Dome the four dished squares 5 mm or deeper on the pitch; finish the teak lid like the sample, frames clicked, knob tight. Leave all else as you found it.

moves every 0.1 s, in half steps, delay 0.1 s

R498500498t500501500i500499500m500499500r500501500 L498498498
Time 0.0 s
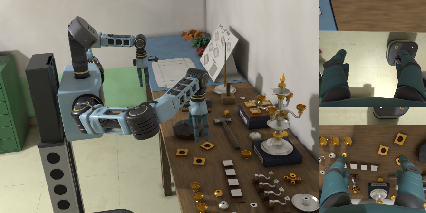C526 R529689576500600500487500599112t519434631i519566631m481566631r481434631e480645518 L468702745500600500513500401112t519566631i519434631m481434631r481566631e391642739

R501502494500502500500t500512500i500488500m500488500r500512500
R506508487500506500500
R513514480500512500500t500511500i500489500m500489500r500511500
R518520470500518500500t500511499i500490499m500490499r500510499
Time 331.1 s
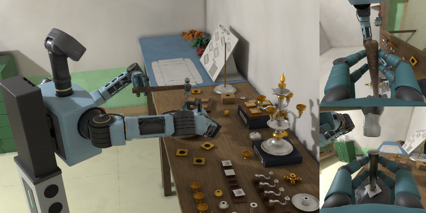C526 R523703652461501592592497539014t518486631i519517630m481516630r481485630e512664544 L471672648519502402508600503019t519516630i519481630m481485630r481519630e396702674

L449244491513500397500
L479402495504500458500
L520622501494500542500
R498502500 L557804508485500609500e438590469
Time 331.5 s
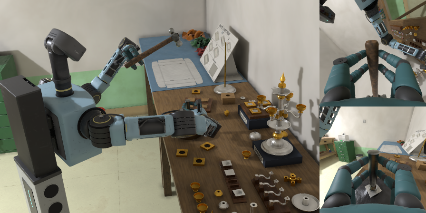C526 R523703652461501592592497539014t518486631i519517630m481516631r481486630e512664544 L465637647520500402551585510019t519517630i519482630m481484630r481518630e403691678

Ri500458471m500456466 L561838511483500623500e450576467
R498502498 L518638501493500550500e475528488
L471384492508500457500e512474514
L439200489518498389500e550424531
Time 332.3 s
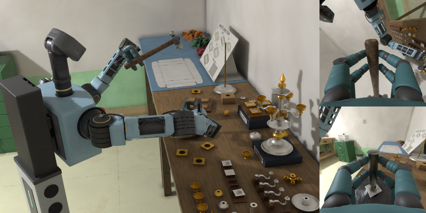C526 R523703652461501592592497539014t518486631i519517630m481516631r481486630e512664544 L466640647520500402548587510019t519517630i519482630m481485630r481520630e403691678

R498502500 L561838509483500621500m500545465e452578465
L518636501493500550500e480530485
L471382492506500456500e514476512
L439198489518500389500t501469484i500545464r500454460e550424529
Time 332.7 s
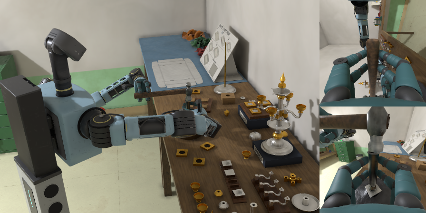C526 R523703652461501592592498539014t518486631i519517630m481516630r481485630e512664543 L474682648520502402497600501019t518518630i519483629m481482631r481516630e395703673

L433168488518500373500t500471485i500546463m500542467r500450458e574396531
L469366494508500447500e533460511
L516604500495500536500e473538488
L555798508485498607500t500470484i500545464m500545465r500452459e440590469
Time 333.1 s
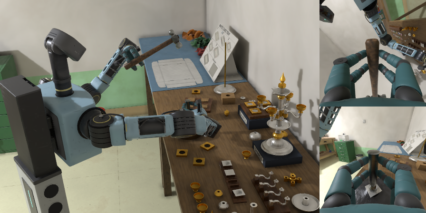C526 R523703652461501592592497539014t518486631i519517630m481516631r481486630e512664544 L465638647520500402550586511019t519518630i519483630m481484630r481518630e403691678

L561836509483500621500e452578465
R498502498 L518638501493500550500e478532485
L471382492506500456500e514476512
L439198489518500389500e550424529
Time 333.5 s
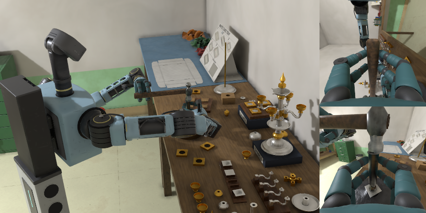C526 R523703652461501592592497539014t518486631i519517630m481516630r481485630e512664543 L474682648520502402497600501019t518518630i519483630m481482631r481516630e395703673

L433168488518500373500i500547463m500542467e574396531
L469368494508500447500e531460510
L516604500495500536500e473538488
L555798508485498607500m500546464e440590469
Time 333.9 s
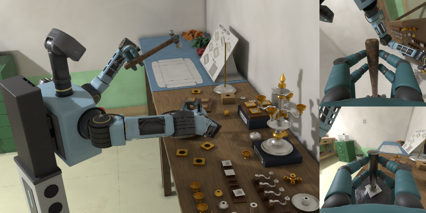C526 R523703652461501592592497539014t518486631i519517630m481516631r481486630e512664544 L465638647520500402550586511019t519517630i519482630m481483631r481517630e403691678

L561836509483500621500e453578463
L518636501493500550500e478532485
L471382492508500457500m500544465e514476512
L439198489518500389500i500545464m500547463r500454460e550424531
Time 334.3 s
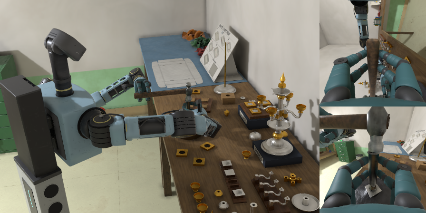C526 R523703652461501592592497539014t518486631i519517630m481516630r481485630e512664544 L474682648520502402497600501019t518518630i519483630m481482631r481516630e395703673

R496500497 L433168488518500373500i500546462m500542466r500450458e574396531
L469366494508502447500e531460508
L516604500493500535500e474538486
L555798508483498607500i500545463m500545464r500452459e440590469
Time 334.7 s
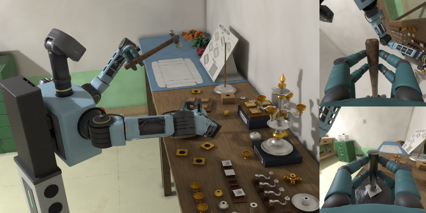C526 R523703652461501592592497539014t518486631i519517630m481516631r481486630e512664544 L465638647521501402549586511019t519517630i519483630m481484631r481518630e403691678

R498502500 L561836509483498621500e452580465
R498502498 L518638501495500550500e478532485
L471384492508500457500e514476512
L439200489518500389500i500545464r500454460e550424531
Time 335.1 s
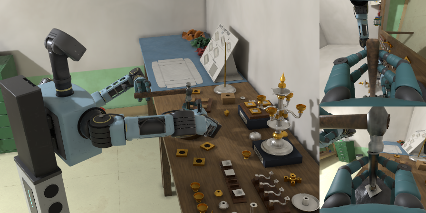C526 R523703652461501592592497539014t518486631i519517630m481516630r481485630e512664543 L474682648520502402497600502019t518518630i519483630m481482631r481516630e395703673

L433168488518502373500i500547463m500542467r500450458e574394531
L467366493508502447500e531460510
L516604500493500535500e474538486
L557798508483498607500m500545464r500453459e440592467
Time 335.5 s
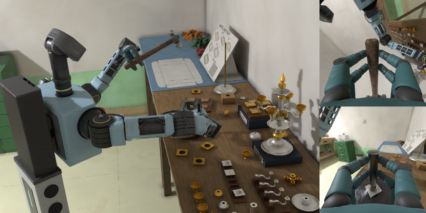C526 R523703652461501592592497539014t518486631i519517630m481516631r481486630e512664544 L465638647520501402549586511019t519517630i519482630m481483630r481517630e403690678

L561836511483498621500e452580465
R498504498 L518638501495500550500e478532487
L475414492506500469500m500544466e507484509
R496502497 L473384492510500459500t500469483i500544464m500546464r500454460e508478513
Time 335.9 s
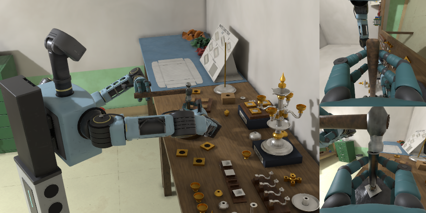C526 R523703652461501592592497539014t518486631i519517630m481516630r481485630e512664544 L474682648520502402497600502019t518518630i519483630m481483630r481517630e395703673

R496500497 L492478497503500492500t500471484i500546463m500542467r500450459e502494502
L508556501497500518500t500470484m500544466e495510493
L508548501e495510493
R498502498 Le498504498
